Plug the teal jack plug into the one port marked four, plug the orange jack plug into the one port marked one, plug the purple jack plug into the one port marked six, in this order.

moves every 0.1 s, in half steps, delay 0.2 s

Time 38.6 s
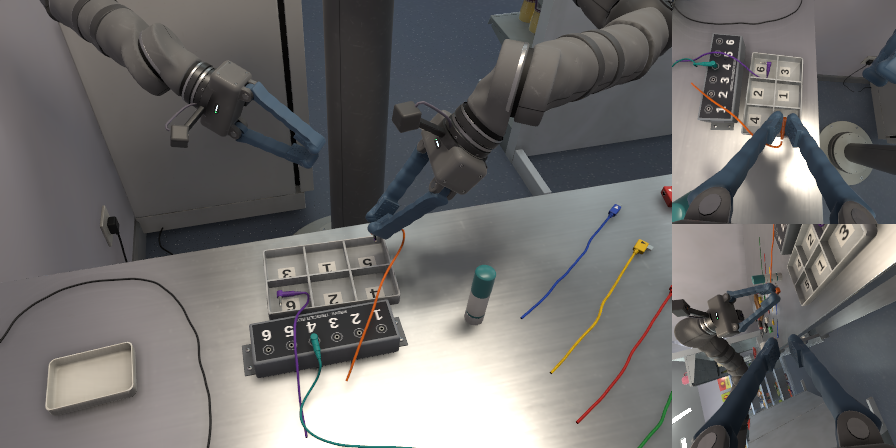C547 R491630408586538466463592512014e378594491 L514640382441581494491501600005e609601445

L516576500
L506564500500500498500
L502544500
L500528500
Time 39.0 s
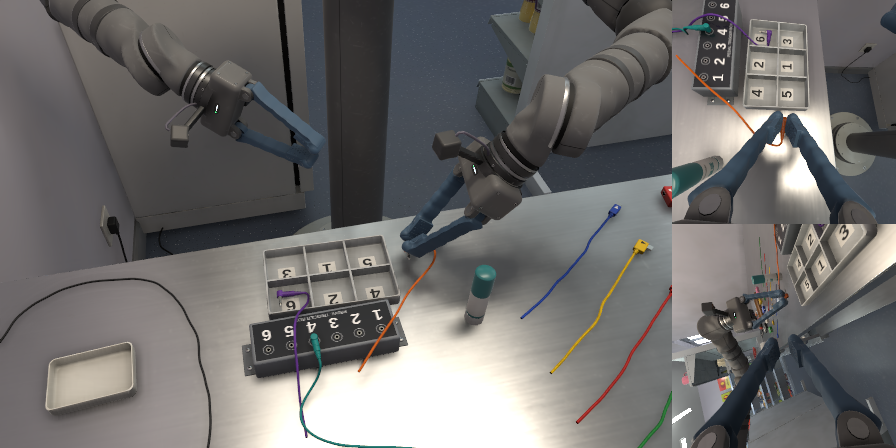C547 R491630408586538466463592512014e378594491 L523651382441580497495500600005e614603449

hold
hold
hold
hold
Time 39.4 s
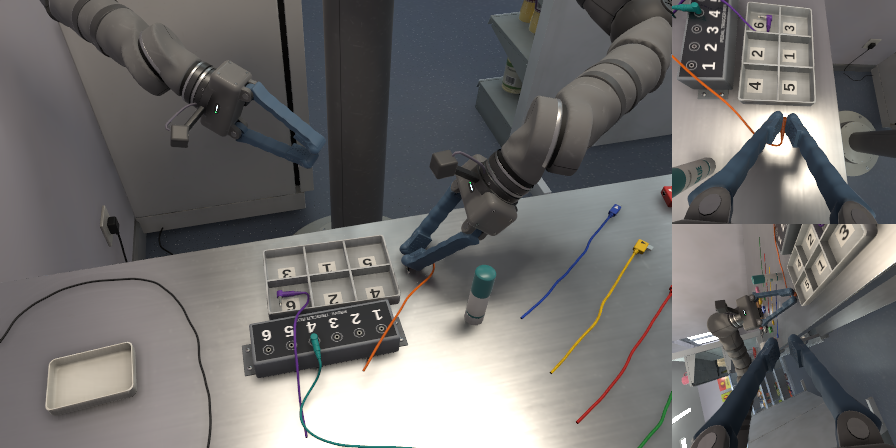C547 R491630408586538466463592512014e378594491 L523657382441581497495500600005e613606450

L500500500500500500511
hold
hold
hold
hold
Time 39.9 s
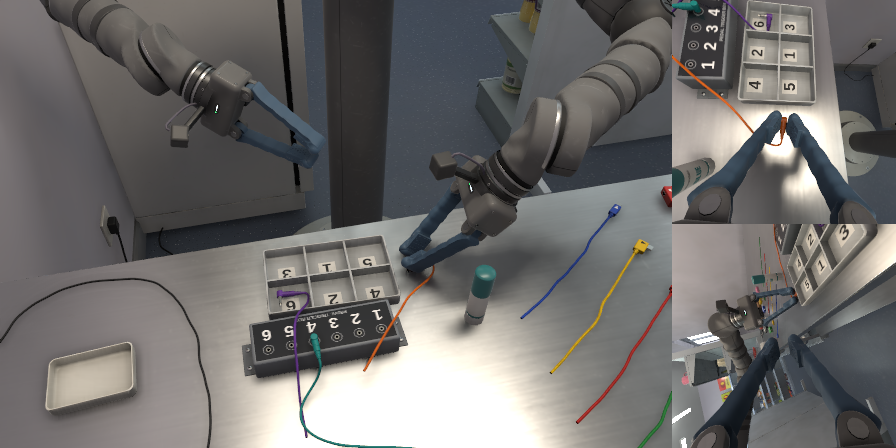C547 R491630408586538466463592512014e378594491 L523657382441581497495500600017e613606450

L500500500500500498500
L502498500500500494500
L504490502502500476500
L506482502504500456500
L510480500504500438500
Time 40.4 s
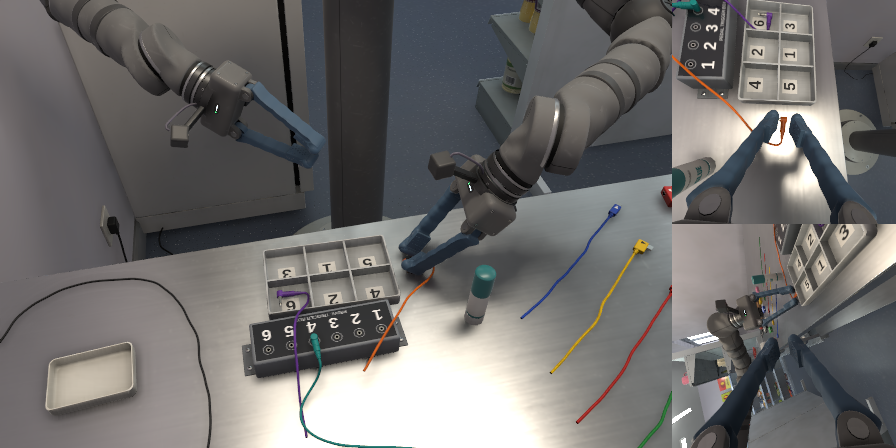C547 R491630408586538466463592512014e378594491 L523657382443582497495500600017e613605449

L518486500506498428500
L524490500506498422500
L526492500506498420500e400424430
L526492500504498424500
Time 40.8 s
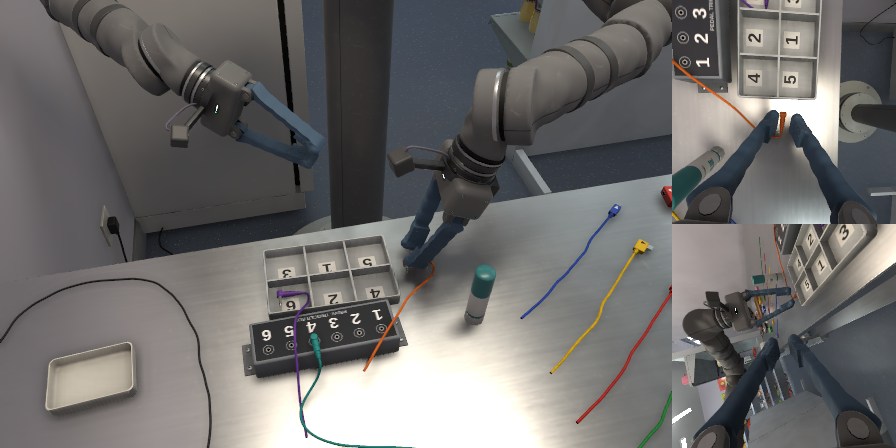C547 R491630408586538466463592512014e378594491 L525654382473596499495499600017e606596441

L522492500504498436500
L516494500502498456500
hold
L504498500500500490500
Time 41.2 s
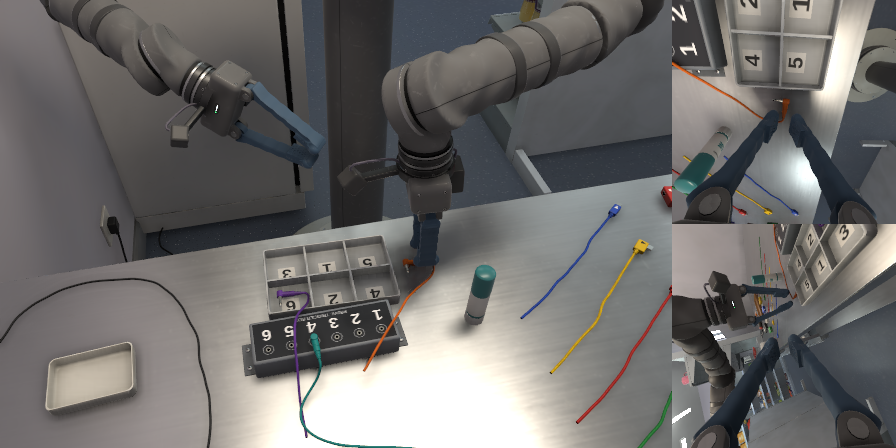C547 R491630408586538466463592512014e378594491 L529654382512599501494500600017e590585431

hold
hold
hold
L498510500500498500500
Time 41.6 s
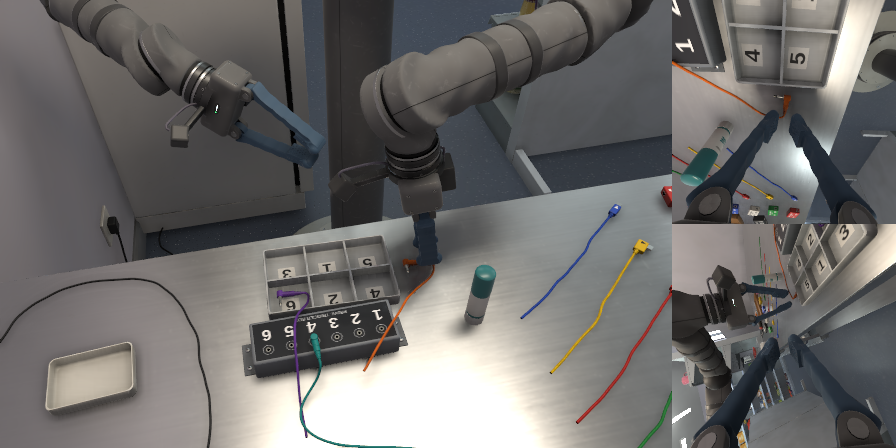C547 R491630408586538466463592512014e378594491 L530653382519598501493500600017e586582429

L498518500500496500500
L498526500
L500526500500496500500
L500522500
